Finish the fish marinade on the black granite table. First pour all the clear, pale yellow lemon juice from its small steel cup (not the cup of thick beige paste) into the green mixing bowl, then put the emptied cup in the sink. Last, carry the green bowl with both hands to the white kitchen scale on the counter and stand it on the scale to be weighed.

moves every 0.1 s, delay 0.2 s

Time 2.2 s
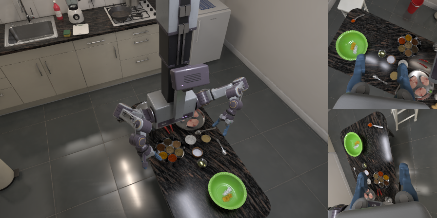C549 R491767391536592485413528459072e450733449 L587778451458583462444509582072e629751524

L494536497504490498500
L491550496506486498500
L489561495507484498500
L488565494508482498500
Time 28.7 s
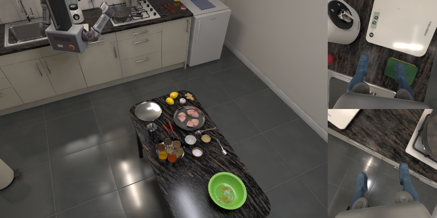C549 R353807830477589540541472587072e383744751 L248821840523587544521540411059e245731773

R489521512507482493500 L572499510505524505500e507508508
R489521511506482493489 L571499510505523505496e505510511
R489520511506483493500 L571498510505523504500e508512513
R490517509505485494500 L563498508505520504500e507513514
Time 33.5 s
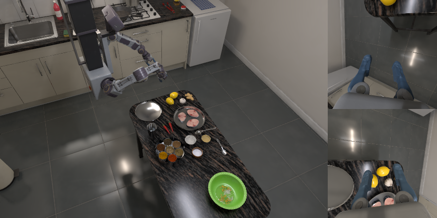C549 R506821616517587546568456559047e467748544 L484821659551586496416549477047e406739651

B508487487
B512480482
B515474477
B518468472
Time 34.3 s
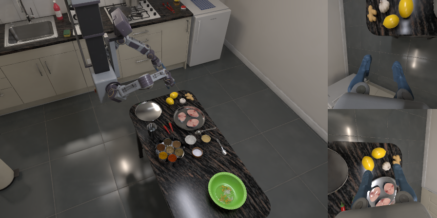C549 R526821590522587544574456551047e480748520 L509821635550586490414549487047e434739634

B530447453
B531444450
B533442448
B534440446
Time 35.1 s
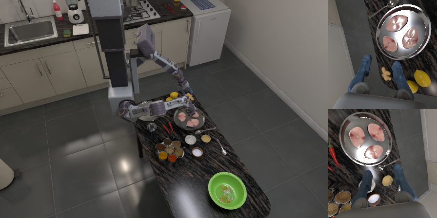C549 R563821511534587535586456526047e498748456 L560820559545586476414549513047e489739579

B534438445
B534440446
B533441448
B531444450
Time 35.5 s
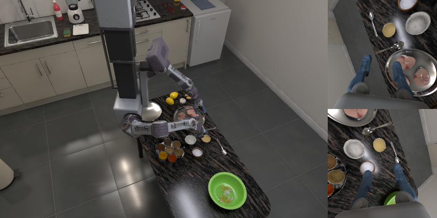C549 R572821469539587530589456513047e500748429 L577820516541586469417549526047e506739552

B530447453
B528451456
B526454459
B524459463
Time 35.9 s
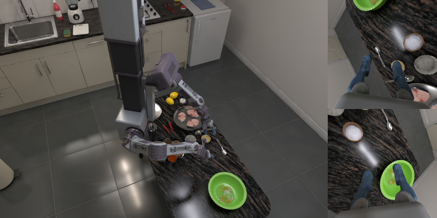C549 R575821419543587523590456498047e496748389 L587821466535586463422549540047e525739509

B521464467
B518469472
B515474477
B512480482
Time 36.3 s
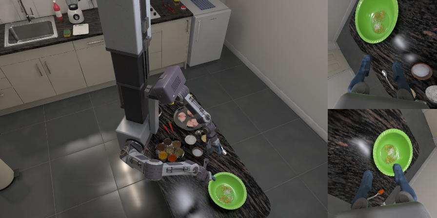C549 R572821391545587518589456489047e492748372 L589820436531586459427549547047e531739489

B509486486
B506491492
hold
hold
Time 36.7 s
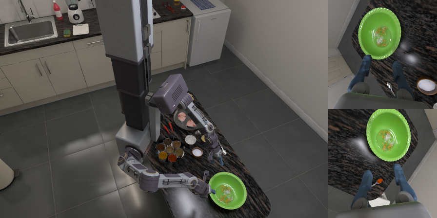C549 R569821374546587516588456484047e488748360 L589820418529586458429549551047e534739475

hold
hold
hold
R501505501499497499500 L501505501501503499500
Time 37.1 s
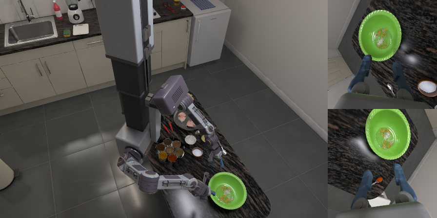C549 R569821373546587515588456484047e488748359 L589821417529586458430549552047e534739474

R503511504497494499500 L503511503501506498500
R506522506495489498500 L505522505502512497500
R508530508493485497500 L507530507503516496500
R509536510492481496500 L508536509503520495500
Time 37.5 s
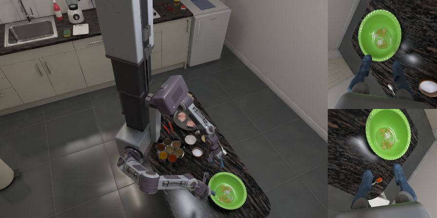C549 R569822373546587515588455486047e489749359 L589822417528586457432549554047e535740473

R510538511491480495500 L509539510504522494500
R510539511491479495500 L509539510504522494500
R509538511491480495500 L509538510504521494500
R508532508492483496500 L507531508503517495500
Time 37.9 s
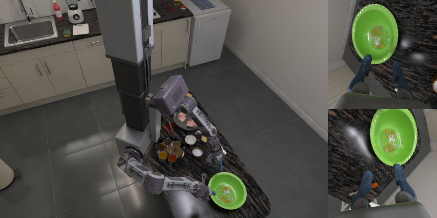C549 R573835377546587517587452511047e497755361 L592834420523586455449550570047e543748472

R506523507494488497500 L505523506502513496500
R504514504497493498500 L503514504
R501507502
L500502500500501500500
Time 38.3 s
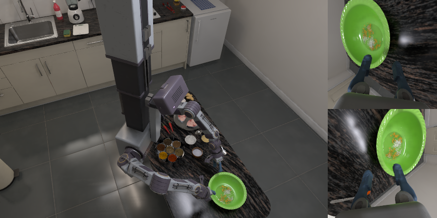C549 R576845380547587518581450530047e502760363 L594844422519587454467550580047e547754471

hold
hold
L500500500
hold
hold
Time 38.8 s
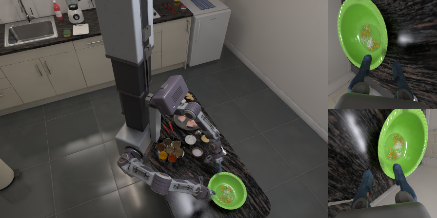C549 R576846380547586519580450532047e502761363 L594845422518587454468550581047e548755471

R503505501500500500496 L501506497500500500496
R507512502500500500492 L503512494500500500492
R512521505 L505521489
R515527507499500500491 L506527485500500500496
R516529507 L506529485
R514527506 L505527486
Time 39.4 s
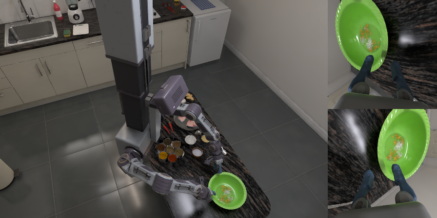C549 R578849380547586519580450532039e504763364 L595848421518587454468550581039e549758470

R511520504 L504520489
R507514503 L503514492
R504508502 L502508495
hold
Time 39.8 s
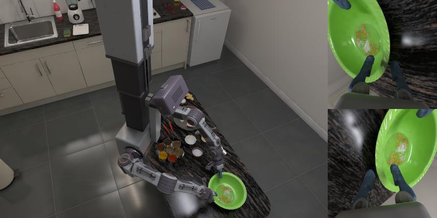C549 R583858382547587518581450532036e510772368 L597858416518587454468549581036e552769468

hold
R500500500500500500464 L500500500500500499464
R500500500
L500500500
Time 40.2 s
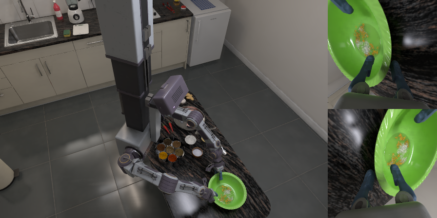C549 R583860383547587518580450532036e510773368 L597859415518587454468550581036e552770467

hold
hold
hold
hold
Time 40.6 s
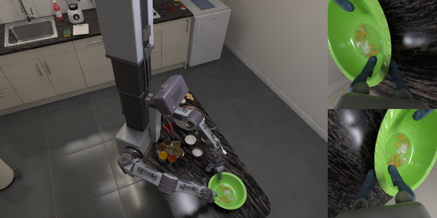C549 R583860383547587518580450532017e510773368 L597859415519587454468550581016e552770467

hold
hold
hold
hold
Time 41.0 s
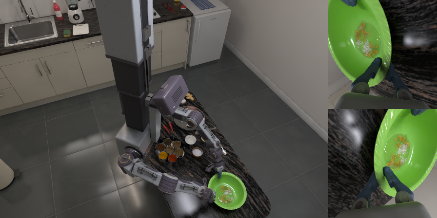C549 R583860383547587518580450532003e510773368 L598859415519586453468550580003e552770467

hold
hold
R500497500 L499497501
R500492500 L499492501
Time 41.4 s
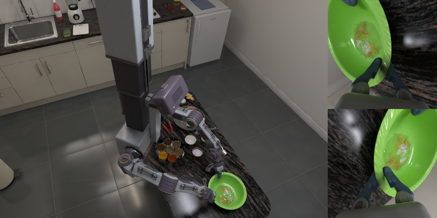C549 R583860383547587518580450532003e510773368 L598859415519586453468551580003e552770467

R500482499 L500482500
R500471499 L500471500
R499460501 L499461502
R497453504 L497454505
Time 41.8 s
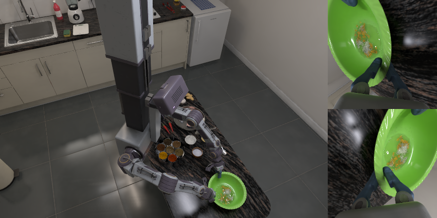C549 R583857383546587518581450532003e509770368 L597856415518587453468550580002e551766468

R494449507 L494450508e483461507
R492448510 L492449511e480460509
R490447511 L490449512e478461511
R489447512 L489449513e478463513
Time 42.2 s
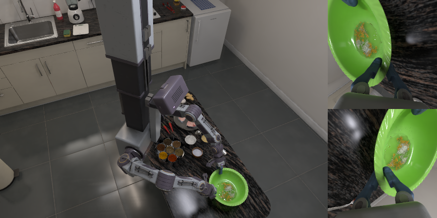C549 R582842385546587518581450532003e505759368 L596841417519586453468550580002e546754470

R489448512 L489450513e477465515
R489450512 L490453513e478469515
R491459510 L492461511e482476513
R494469507 L494471508e486483510
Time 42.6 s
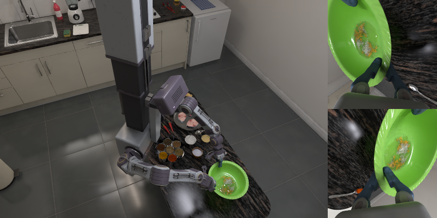C549 R578825389546587518581450532003e498748370 L592824421518586453468550580002e539742475

R497481504 L497483505e492491505
Le496496502
hold
hold
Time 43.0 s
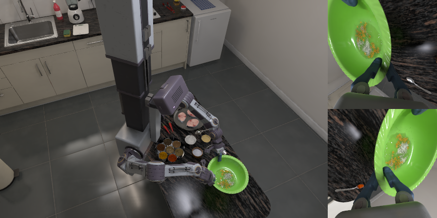C549 R576816391546587518581451532003e495744371 L590815423518587453468550580002e535737478

hold
hold
hold
hold
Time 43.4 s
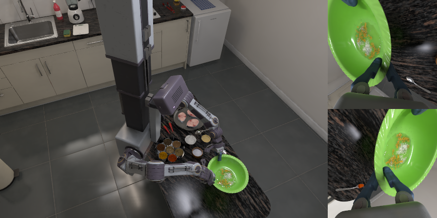C549 R576816391546587518581451532003e495744371 L590815423518587453468550580002e535737478

hold
hold
hold
B499501501
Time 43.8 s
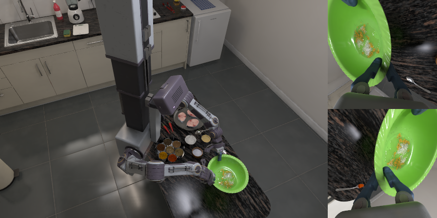C549 R576816391546587518581451532003e495744371 L590815423518587453468550580002e535737478

B497503503
B494507507
B490513512
B485518517
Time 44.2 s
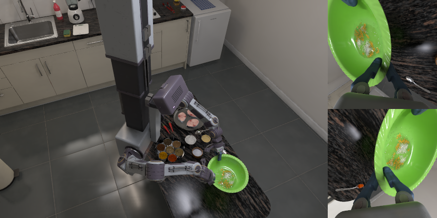C549 R576815392546587518581451532003e495744372 L590815424518587453468550580002e535737479

B480522522
B476527526
R499499500 B472531530
B469535534
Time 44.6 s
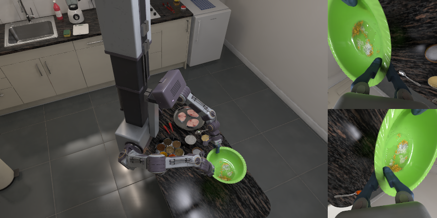C549 R576815407545587520579451536003e496744382 L589815439521586454464550579002e531737491

B465538538
B462541541
B460544544
B457547547
